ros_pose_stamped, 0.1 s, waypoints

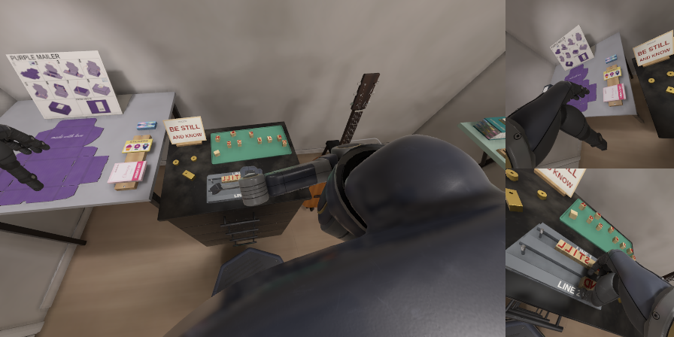R 360 -168 859, 0 0 -100, 90 -44 0, 18, tips 15 24 125, 15 72 125, 6 43 73, -10 41 63, -22 41 57. L 511 264 1141, 0 0 -100, -100 0 0, 96, tips 15 12 123, 21 -106 124, 4 -106 125, -13 -107 122, -28 -104 102. Base. Head -31 57. Camera 93 -35 1448, 47 -28 -84, -51 -86 0
right_pose: {position: {x: 0.3597, y: -0.1677, z: 0.8590}, orientation: {x: -0.848, y: -0.530, z: 0.000, w: 0.000}}
right_gripper: {position: 0.0184}
right_thumb: {thumb_x: 0.0150, thumb_y: 0.0241, thumb_z: 0.1246}
right_index: {index_x: 0.0146, index_y: 0.0720, index_z: 0.1251}
right_middle: {middle_x: 0.0064, middle_y: 0.0431, middle_z: 0.0728}
right_ring: {ring_x: -0.0097, ring_y: 0.0410, ring_z: 0.0626}
right_little: {little_x: -0.0220, little_y: 0.0407, little_z: 0.0565}
left_pose: {position: {x: 0.5111, y: 0.2639, z: 1.1412}, orientation: {x: 0.707, y: -0.707, z: -0.001, w: 0.001}}
left_gripper: {position: 0.0960}
left_thumb: {thumb_x: 0.0151, thumb_y: 0.0120, thumb_z: 0.1231}
left_index: {index_x: 0.0211, index_y: -0.1057, index_z: 0.1242}
left_middle: {middle_x: 0.0040, middle_y: -0.1062, middle_z: 0.1253}
left_ring: {ring_x: -0.0125, ring_y: -0.1069, ring_z: 0.1215}
left_little: {little_x: -0.0281, little_y: -0.1044, little_z: 0.1022}
base: {forward: 0.0000, left: 0.0000, turn_left: 0.000}
head: {pan: -0.534, tilt: 0.996}

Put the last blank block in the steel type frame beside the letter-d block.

right_pose: {position: {x: 0.3687, y: -0.1666, z: 0.8821}, orientation: {x: -0.848, y: -0.531, z: 0.000, w: 0.000}}
right_gripper: {position: 0.0174}
right_thumb: {thumb_x: 0.0150, thumb_y: 0.0235, thumb_z: 0.1239}
right_index: {index_x: 0.0150, index_y: 0.0699, index_z: 0.1251}
right_middle: {middle_x: 0.0059, middle_y: 0.0435, middle_z: 0.0728}
right_ring: {ring_x: -0.0097, ring_y: 0.0410, ring_z: 0.0640}
right_little: {little_x: -0.0220, little_y: 0.0406, little_z: 0.0583}
left_pose: {position: {x: 0.5110, y: 0.2635, z: 1.1414}, orientation: {x: 0.707, y: -0.707, z: 0.000, w: 0.001}}
base: {forward: 0.0000, left: 0.0002, turn_left: 0.000}
head: {pan: -0.527, tilt: 0.993}
